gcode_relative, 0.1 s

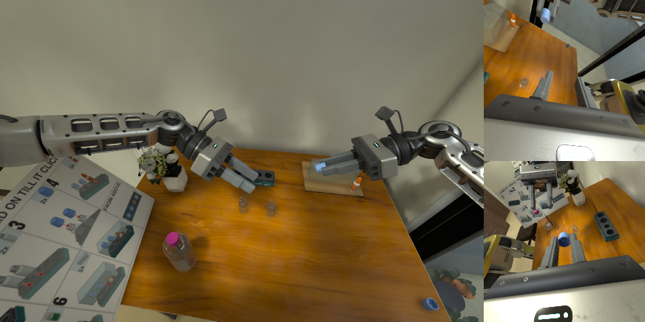R 448 -176 235, -1 91 -42, 98 -8 -20, 22. L 398 3 232, -28 -85 -44, -93 14 33, 44. Base. Camera 121 5 568, 71 4 -70, 6 -100 0

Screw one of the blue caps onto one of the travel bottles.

T1 G91 G1 X3.1 Y11.6 Z10.0 A3.4 B0.7 C-0.1 S0.0
T2 G91 G1 X7.5 Y-10.2 Z3.7 A-1.7 B10.2 C5.0 S43.5
